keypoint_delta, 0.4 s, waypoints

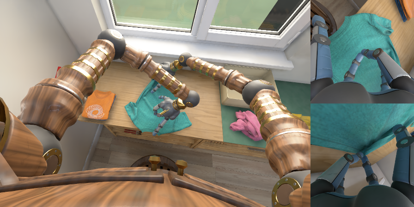R 0 820 644, -63 77 11, -76 -64 12, 0, tips 0 -9 181, 116 0 177, 1 8 183, -115 0 177. L 12 808 353, -56 82 8, -81 -57 13, 0, tips 0 9 178, 130 0 170, 0 -8 178, -123 0 174. Base. Camera 1705, 0 88 47, 100 0 0

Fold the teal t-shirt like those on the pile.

R506509500492494499493493499t500532478i500500500m499454466 L509516497495495502494496502t500498498i507500495m500503499r492500495 B500500500
